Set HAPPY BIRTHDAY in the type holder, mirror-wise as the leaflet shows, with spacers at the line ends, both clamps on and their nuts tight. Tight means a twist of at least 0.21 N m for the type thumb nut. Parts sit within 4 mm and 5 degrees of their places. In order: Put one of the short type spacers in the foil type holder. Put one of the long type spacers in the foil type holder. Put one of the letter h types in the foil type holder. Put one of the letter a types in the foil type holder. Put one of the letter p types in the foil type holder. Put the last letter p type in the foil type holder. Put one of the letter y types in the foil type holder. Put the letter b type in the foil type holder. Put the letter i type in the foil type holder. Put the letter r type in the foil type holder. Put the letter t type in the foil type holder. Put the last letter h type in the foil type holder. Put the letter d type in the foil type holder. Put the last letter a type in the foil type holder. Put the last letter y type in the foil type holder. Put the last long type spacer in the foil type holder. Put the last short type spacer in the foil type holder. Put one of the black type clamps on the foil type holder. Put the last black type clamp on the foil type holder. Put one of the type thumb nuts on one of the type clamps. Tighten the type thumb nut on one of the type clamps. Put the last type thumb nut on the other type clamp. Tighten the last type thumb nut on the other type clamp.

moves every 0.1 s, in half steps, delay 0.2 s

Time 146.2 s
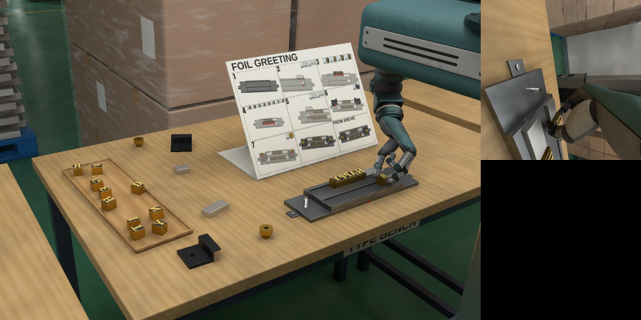C526 R585640524451577459564500423011t514528625i515565625m507544567e590522518

Rt500495500i500505500
Rt501495500i500505500m500500502
Rt501497500i500502500
Rt501499500m500500506
hold
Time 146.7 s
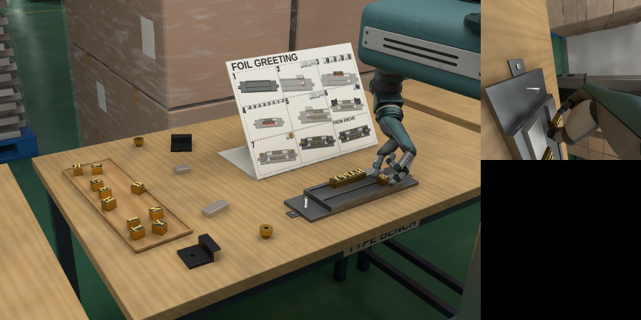C526 R586640524451577459564500423019t515523625i515571626m507544568e590522518

Rm500499503
Rt500501500m500500502
hold
hold
R499488498t500503499i500497499
R496474498500498500500t500507499i500493499m500500498
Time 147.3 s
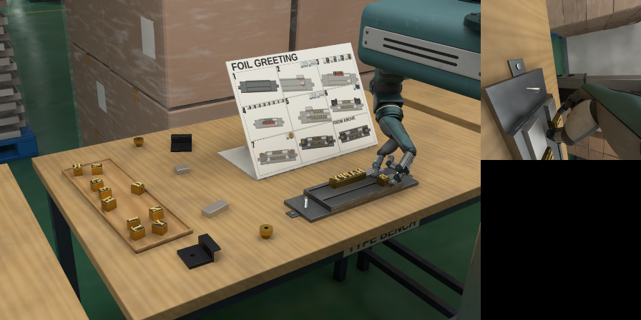C526 R586640524451577459564500423019t515523625i515571626m507543574e590522518

R479456494505492503500t500502500i500498500m499500500
R457446487509480508500t500504499i500496499m500500499
R422454474516464515500t500501500i500499500m500500501
R395472467521448521500t500504499i500496499m500500499
R379486461526438527500t500499500i500501500m500500501
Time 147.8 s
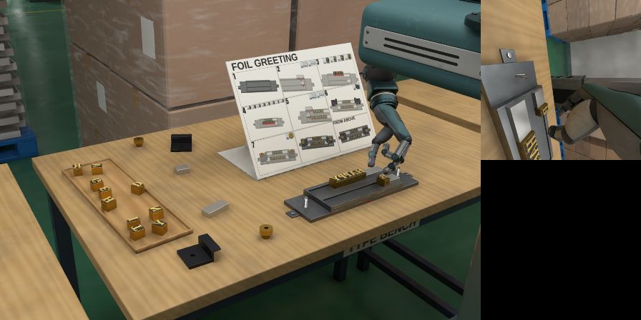C526 R577630521452577458574509433011t515529624i515565625m507543573e582506521

R377494461529432533500t500503500i500497500m500500499
R378498460531428536500t500499500i500501500m500500501
R379500461530424538500t500503500i500497500m500500499
R378500463530420540500t500498501i500502501m500500502
R379500464531418542500
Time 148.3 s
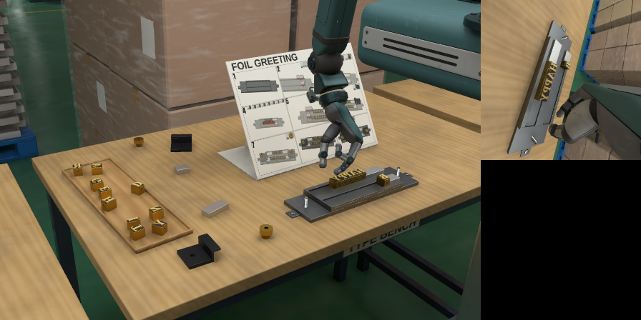C526 R545629510459576450590543493008t515530624i515564625m507543573e552490512

R379500464531416542500
R379498464532416541500
R378498466532416541500
R379500464534418539500
R377500461536420538500
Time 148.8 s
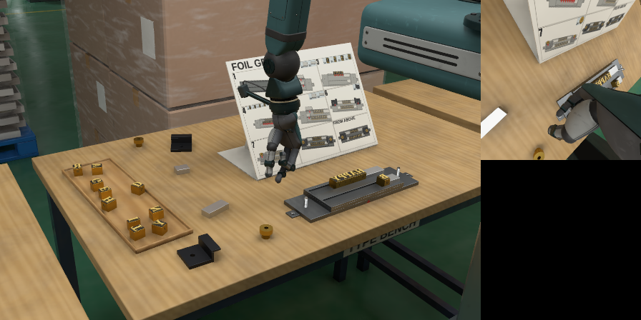C526 R513629500472578445547561564011t515529625i515566626m507543574e530483495

R372498460537422537500
R373498457537426534500
R371498455536430532500
R373500454535436531500
R373500454533442529500
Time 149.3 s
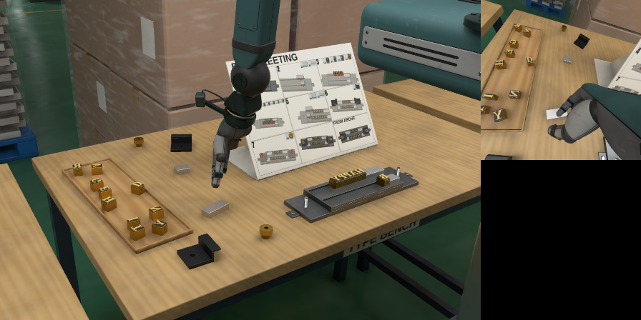C526 R482628490483588455475540588011t515529625i515566626m507543574e517485479

R376506454532448528500
R380512456529454525500
R402528463524464522500
R428542475519476516500
R463544487511486509500
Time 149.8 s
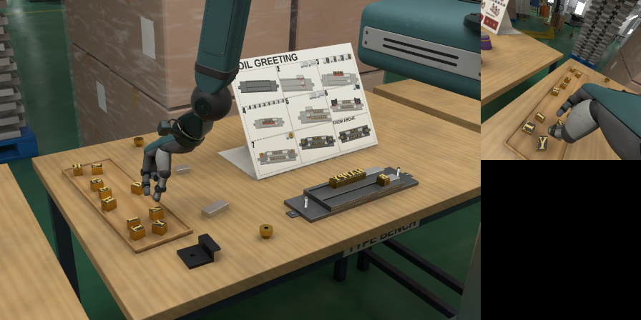C526 R451631479480594472432507573011t515529625i515566626m507543574e510497466

R486534496505494506500
R498520501
hold
hold
hold
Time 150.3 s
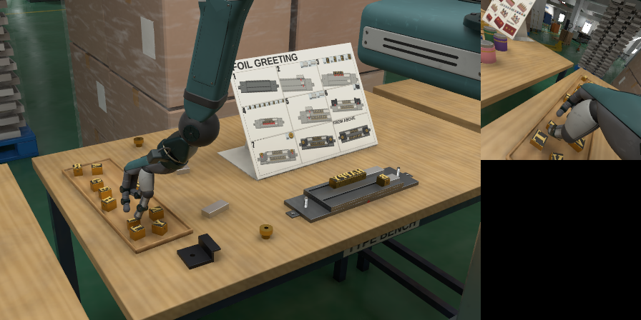C526 R446638478477594475427500569011t515529625i515566626m507543574e509506464

R500500500
hold
hold
Rt500493500i500506500
hold
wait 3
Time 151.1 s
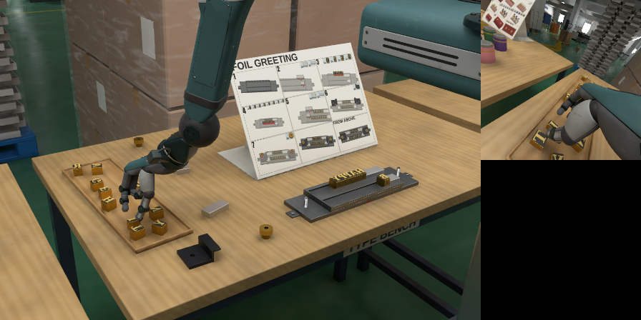C526 R446638478477594475427500569020t515522625i515572626m507543574e509507464

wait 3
R500500500510488499500
R497500497529466496500
R498500494543450495500
R498500491549446495500
R501500492550446494500
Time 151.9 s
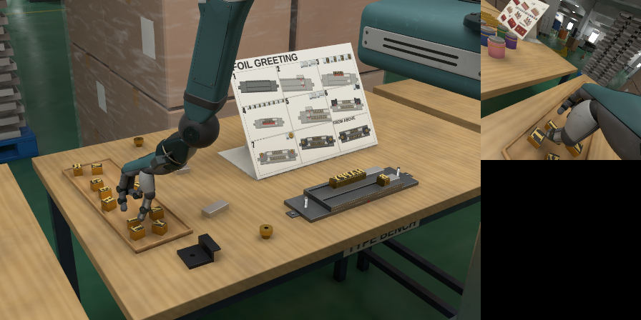C526 R446638478483598488415491552021t515522625i515572626m507543574e509507463

R501502492551446495500
R502502490551448495500
R504504489553448494500
R502504490553448494500
R502506490554450495500
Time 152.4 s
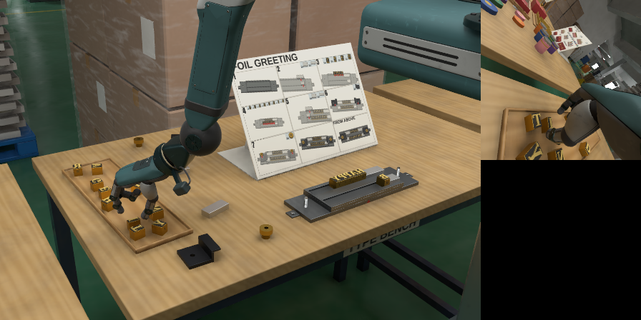C526 R447639477484595526401484500021t515522625i515572626m507543574e508508460

R503506492556452497500
R505506493557452496500
R503510495544464496500
R503516497523482499500
R502520499
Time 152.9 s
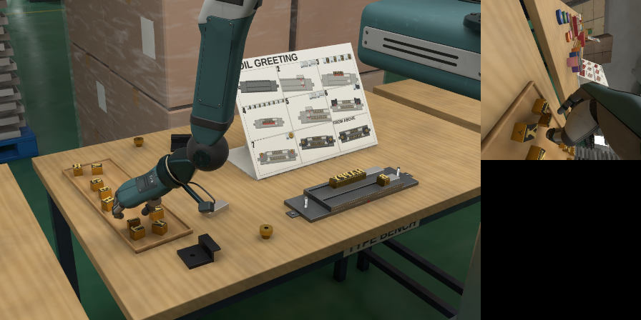C526 R447640476470576558410498456021t515522625i515572626m507543574e507512456

R502522499
R500516500500500500500t500507500i500494500
R500508500
Rt500507500i500494500
Rt500506500i500494500
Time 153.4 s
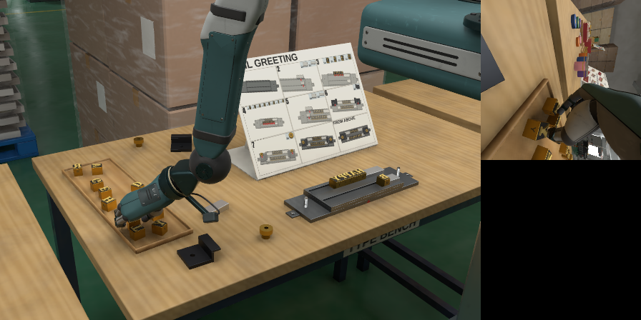C526 R447644476468574560412500453014t515527625i516568626m507543574e508517456

Rt500501499i500498499
Rt500501499i500498499m500500499
R498500501495504497500
R498498501482512492500m500500498
R495496504467526486500
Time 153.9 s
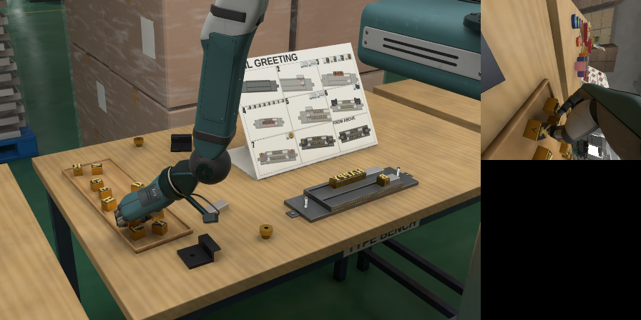C526 R447644476469575559411500454012t515528624i515566625m507543574e508517456

R494496508450542482500
R494496508449548484500
R497498505461540489500
R497498503478526496500
hold
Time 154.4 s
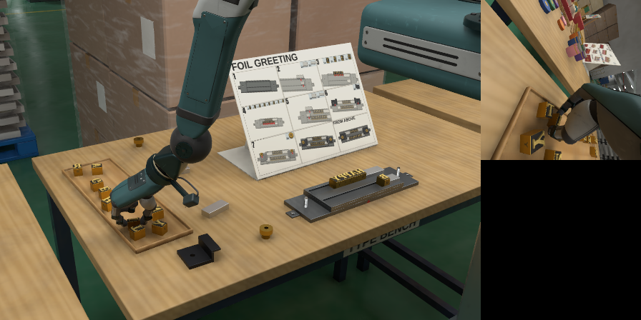C526 R446644477495594534401500485012t515528624i515566625m507543573e508511459

R500500500497502500500
hold
R500500500500500500500
Rt501505499i501496499m500500499
R500498500t501506499i501495499m500500497
R501492502
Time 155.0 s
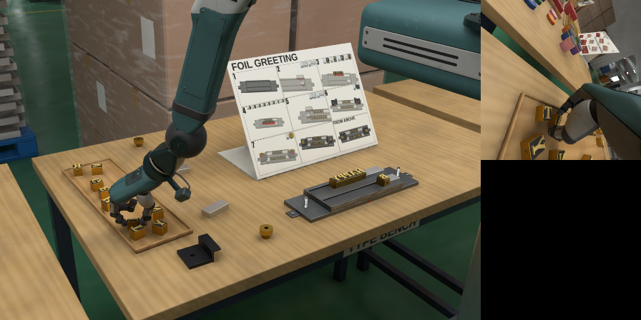C526 R446644477497595530401500490012t515528624i515566625m507543572e508511459

R501480502i500495499m500500497
R505462503t500505499m500500497
R514440504500502500500
R540434513500506500500m500501498
R575442525499510498500
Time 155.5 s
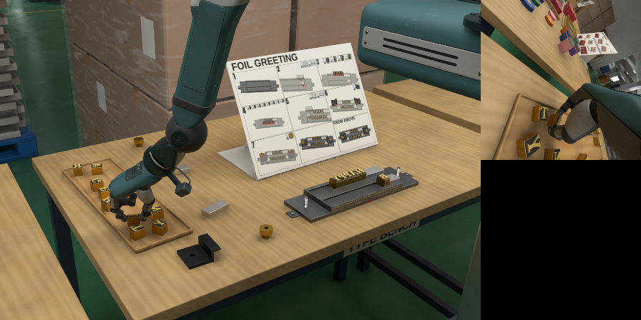C526 R447639477497595530401500490011t516529624i515565625m507543568e507503459

R602462536499514498500
R615482541499516498500
R622496543499520498500
R622500543500520500500
R623502544500522500500
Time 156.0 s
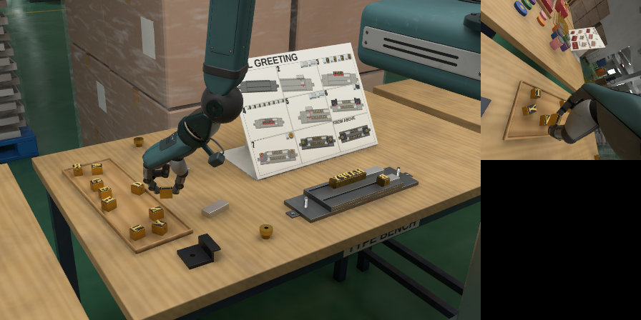C526 R469628484500596529400500501011t515529624i515565625m507544566e511489468

R621500546499524498500
R621500546499526498500
R621500546499528498500
R623502544500530500500
R623502544500532500500
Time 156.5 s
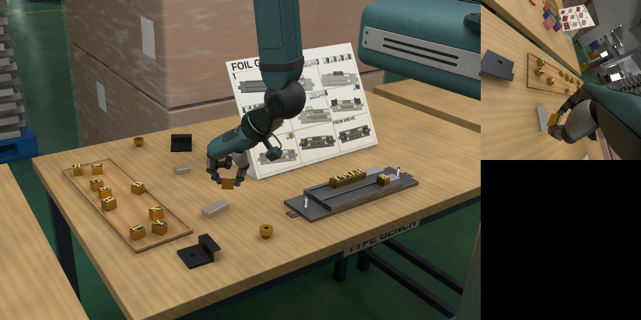C526 R500628494506596528402500522011t515529624i515565625m507544566e520489484

R624500546500536500500
R624500546499538498500
R624500546499540498500
R624500546500540500500
R626500545500542500500
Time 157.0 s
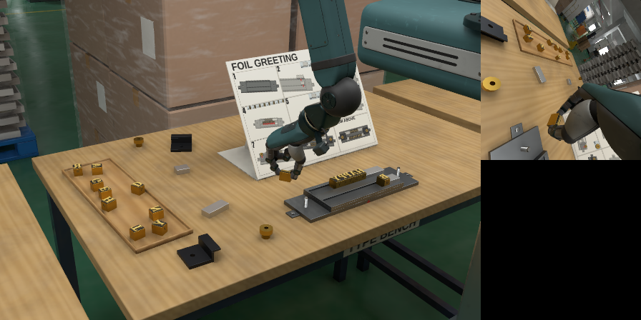C526 R531628505513596523414500551011t515529624i515565625m507544566e537492503

R626500545500544500500
R626502545500544500500
R624504546500544500500
R615510541499540498500
R598518534499534498500
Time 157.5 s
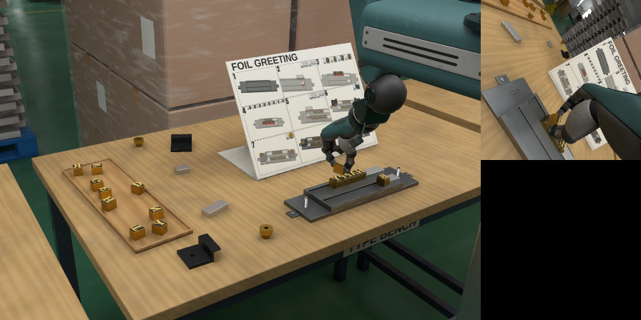C526 R563628515520597516439500579011t515529624i515565625m507544566e565494517

R569524525502522499500
R537526513502512499500
R515520505
hold
hold
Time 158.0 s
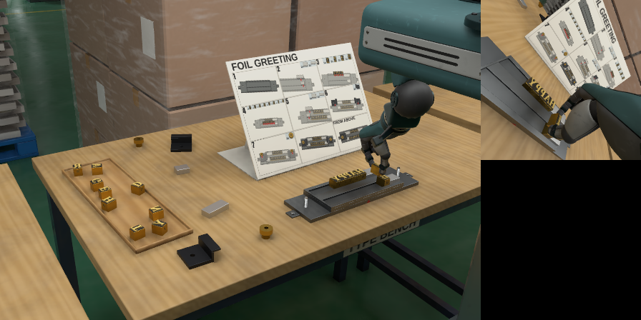C526 R580633521523597511458500591011t515529624i515565625m507544566e580499521

R500500500
hold
R500500500
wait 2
R499508498502498499500
R500518497502496496500
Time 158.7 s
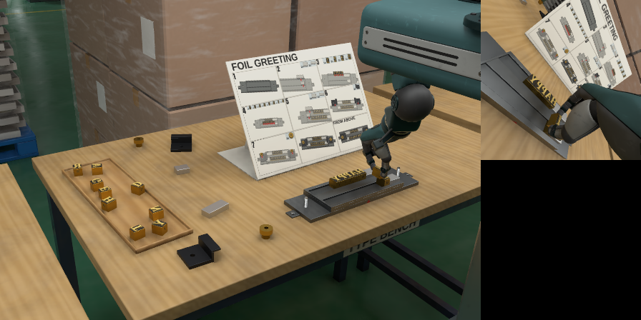C526 R581634521524597511458500591011t515529624i515565625m507544566e581499521

R499524496502494496500t499505499i501494499
R500522497502494496500
R500516497
R500510500502498499500
R500508500
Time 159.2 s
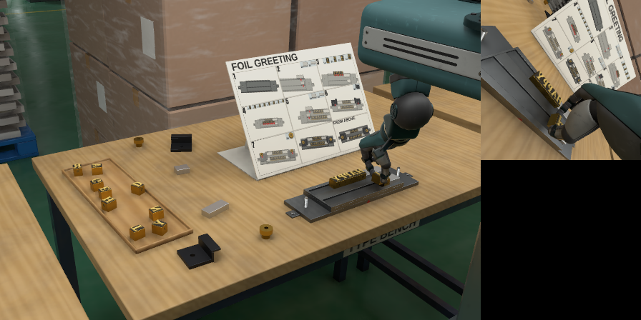C526 R581639520526596513454500589011t515528624i515565626m507544566e580505520

R500508500
R501506502
R504502502
R505500503502500499500
R507500505
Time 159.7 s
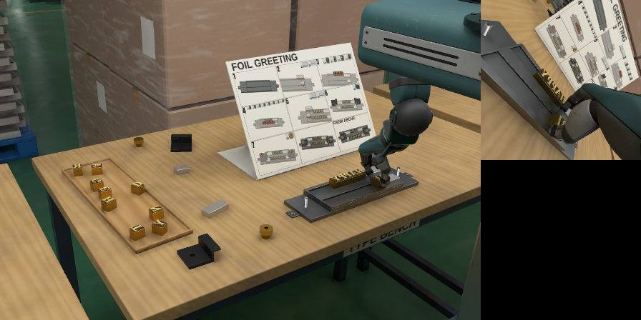C526 R581641521526595514454500589011t515528624i516565626m507544566e580506520

hold
R501502502t500504499i500496499
Rt500501500i500499500
Rt500499500i500501500
Rt500497500i500504500
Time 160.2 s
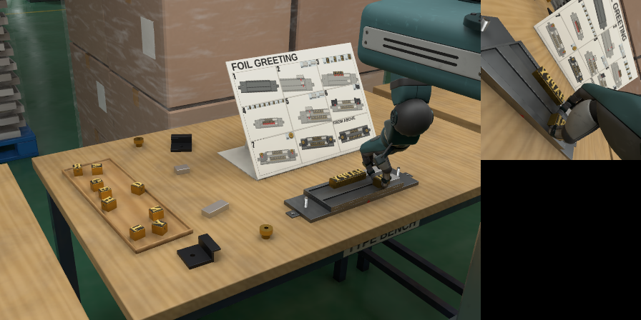C526 R582641521527595514454500589011t515528624i515565626m507544566e581507520

Rt500495500i500506500
Ri500505500
Ri500504500
hold
hold
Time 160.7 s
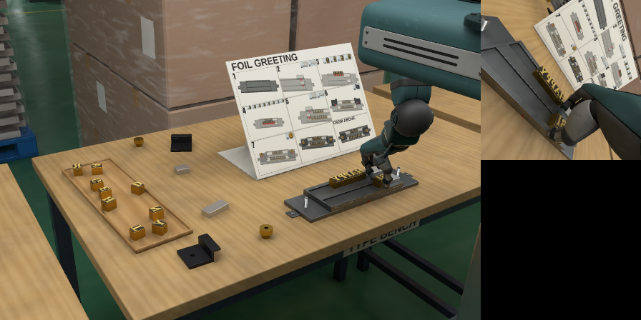C526 R582641521527595515454500589019t515523625i515570625m507544566e581507520

Ri500502501
hold
hold
Ri501502500
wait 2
R500490500t500499500i500504500m500500502
R497476500m500499505
R485456497500498503500i499502500m500499505
R467444492500496506500i499499500m499500505
R433448487500494513500
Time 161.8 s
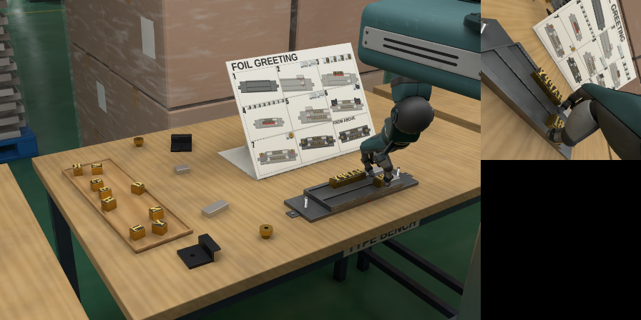C526 R581638521527595514454499589022t514522625i516574626m507544570e580502521

R404462480500492518500i500498500
R385478477498492525500m500500501
R380490477496494530500
R378496476493498532500
R378496476492500533500
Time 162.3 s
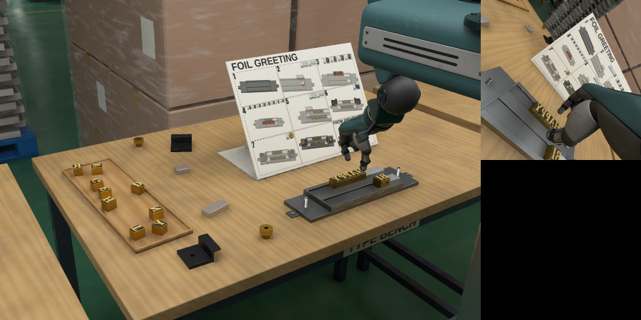C526 R560627517511598515449492586021t514522625i515573626m506544574e559495515

R376496475489504536500
R378496476487506537500
R378496476485508537500
R378498476482508537500
R378498476479510537500
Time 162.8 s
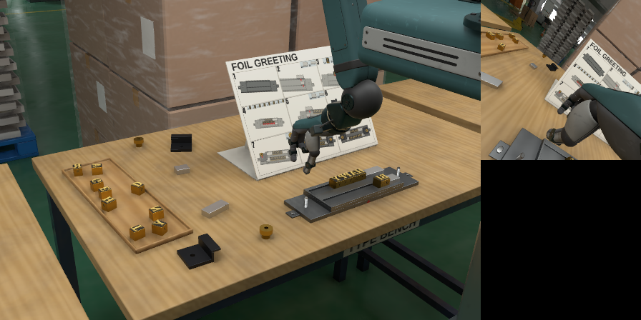C526 R528626511481598507455485588021t514522625i515573626m506544574e538495503

R380498477478510535500
R378496478478508532500
R378496478478506530500
R380496477480504525500
R384496479480504523500
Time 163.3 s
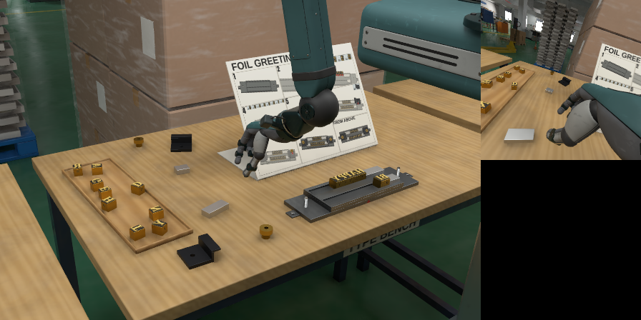C526 R495625505452588492467491594021t514522625i515573626m506544574e523496490

R398498480483502517500
R415498484488500513500
R440498489494498508500
R465496493
R483498496498498501500
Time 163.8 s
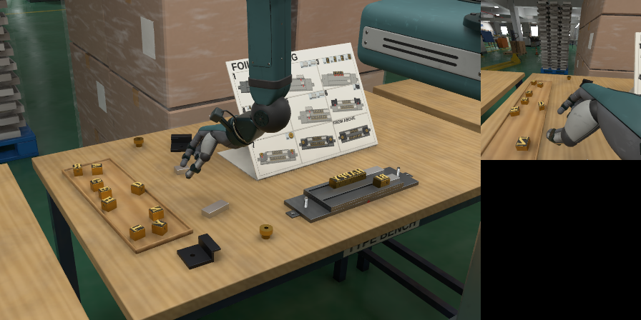C526 R469625500439577481469500595021t514522625i515573626m506544574e517499480

hold
hold
hold
B503500500
B513500500
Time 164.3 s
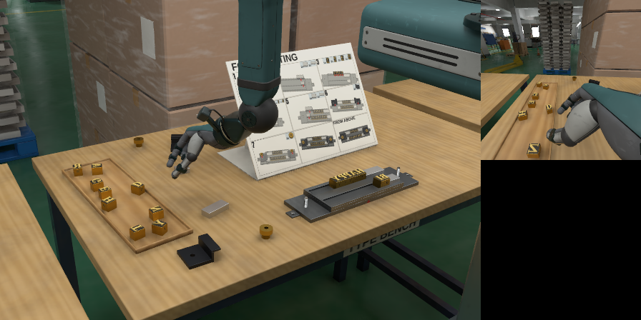C526 R465624499438576480469500595021t514522625i515573626m506544574e516499480

B528500500
B542500500
B553500500
B560500500
B563500500
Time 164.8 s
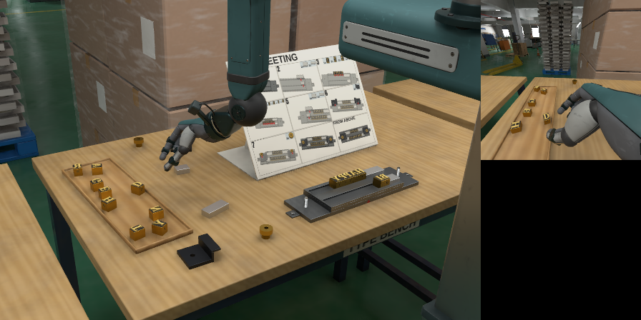C526 R457624513438576480469500595021t514522625i515573626m506544574e507499493

B561500500
B555500500
B546500500
B533500501
B519500501
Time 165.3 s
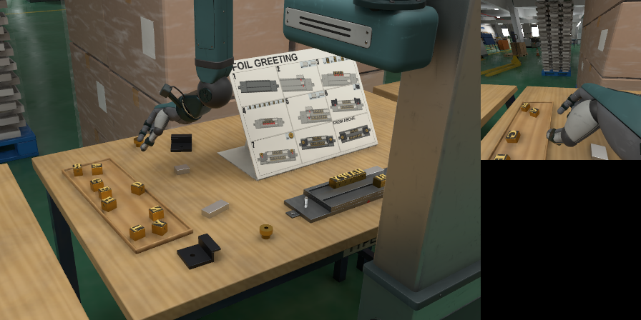C526 R440625538438576479469500595021t514522625i515573626m506544574e491499517

hold
hold
hold
hold
hold
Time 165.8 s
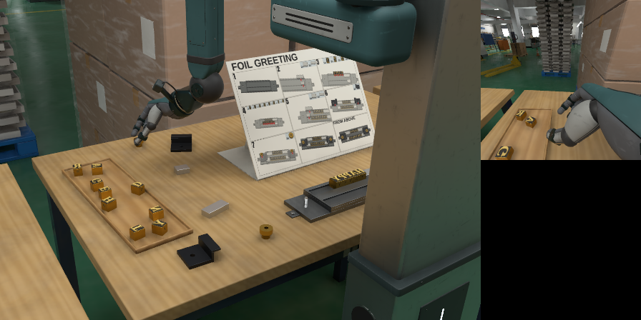C526 R438624541438576479468500595021t514522625i515573626m506544574e489499521

R489502499
R479502497500498500500
R458504497500494500500
R435508495500492500500
R413512494500490500500
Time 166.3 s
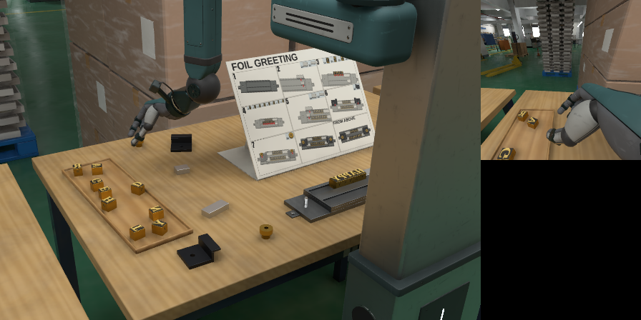C526 R433625541439576478467500594021t514522625i515573626m506544574e488500520

R398514493500490500500
R391518491500490500500
R396526492500490500500
R418538494500492500500
R446546496
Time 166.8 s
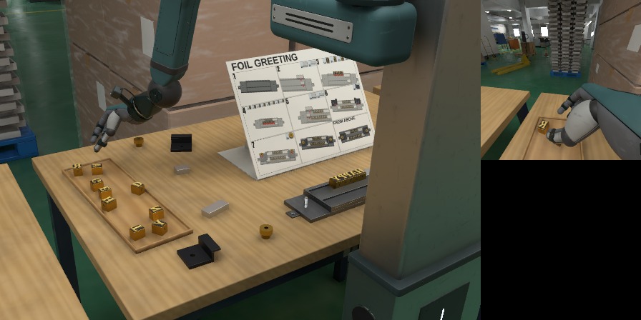C526 R408630538441576473459500591021t514522625i515573626m506544574e485511513

R476542500
R494530502
R503516503501500502500
hold
hold
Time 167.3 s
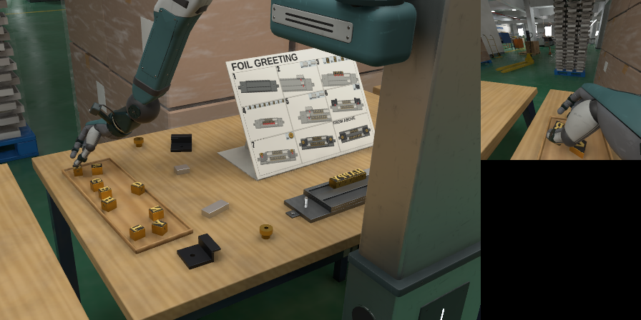C526 R401639537442576472457500590021t514522625i515573626m506544574e487525510

hold
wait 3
R500510500
R501520502
R504526502
R504524502t501505500i500494500
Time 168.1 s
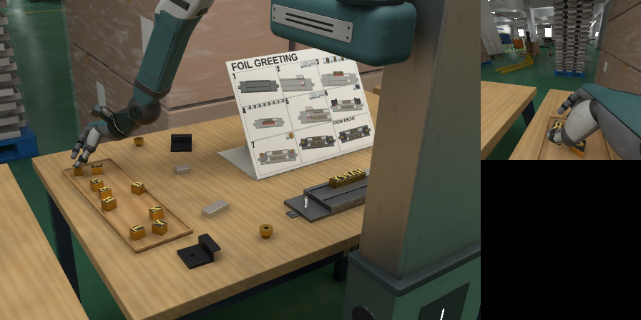C526 R401640538441576472457500590021t514522625i515573626m506544574e488527510

R503516500
Rt501505500i500493500
Rt500505500i500493500
Rt500504500i500496500
Rt500501500i500496499
